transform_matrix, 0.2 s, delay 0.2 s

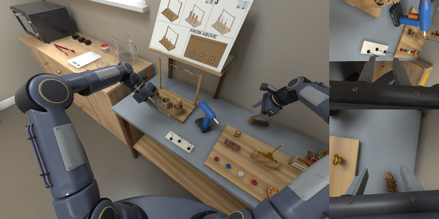R 577 -404 103, 28 28 -92, 92 -34 18, 62. L 519 75 153, -21 -69 -69, -15 -68 72, 32. Base. Camera 52 6 649, 67 6 -74, 9 -100 0
right matrix: 0.266 0.922 0.281 0.577 0.896 -0.344 0.280 -0.404 0.355 0.178 -0.918 0.103; gripper: 0.062
left matrix: 0.966 -0.145 -0.215 0.519 -0.255 -0.676 -0.691 0.075 -0.045 0.722 -0.690 0.153; gripper: 0.032
base: 0.000 0.000 0.000

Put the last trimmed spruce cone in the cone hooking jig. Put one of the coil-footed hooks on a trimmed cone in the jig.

right matrix: 0.159 0.966 0.202 0.575 0.961 -0.198 0.194 -0.493 0.227 0.163 -0.960 0.073
left matrix: 0.796 -0.579 -0.178 0.471 -0.564 -0.603 -0.564 0.021 0.220 0.549 -0.806 0.134
